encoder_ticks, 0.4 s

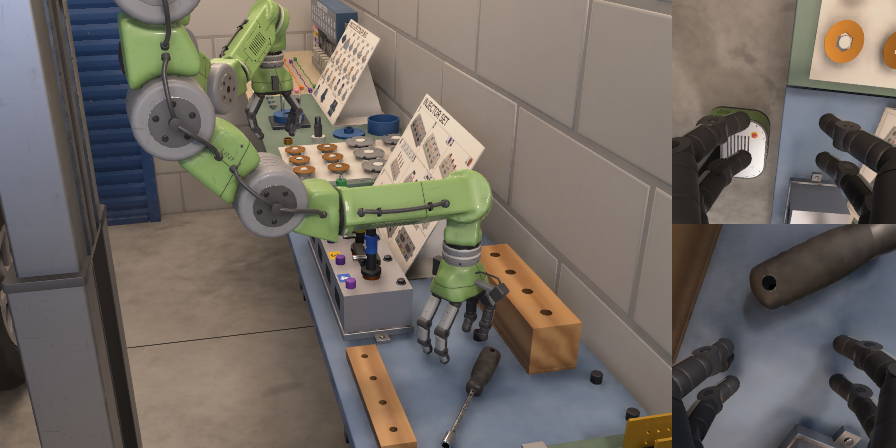R joints -8 1 30 57 147 106 -56, 498 -136 21, 0 0 -100, -86 -50 0, 80, tips 18 -48 147, 18 48 147, -18 48 146, -18 -48 147. L joints 60 -16 62 66 120 148 -115, 281 542 198, 0 0 -100, 100 9 0, 55, tips 18 36 147, 18 -36 146, -18 -36 147, -18 37 146. Torso joints 831. Base. Camera 131 -1096 682, 16 90 -41, 98 -18 -2
1955,2055,2389,2695,3715,3255,1416,80,18,-48,147,18,48,147,-18,48,146,-18,-48,147,2733,1871,2756,2799,3416,3731,737,55,18,36,147,18,-36,146,-18,-36,147,-18,37,146,831,0,0,2048

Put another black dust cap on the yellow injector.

1954,2042,2414,2709,3696,3293,1398,80,18,-48,147,18,48,146,-18,48,146,-18,-49,146,2733,1871,2756,2799,3416,3731,738,55,18,36,146,18,-36,146,-18,-36,147,-18,36,147,831,0,0,2048
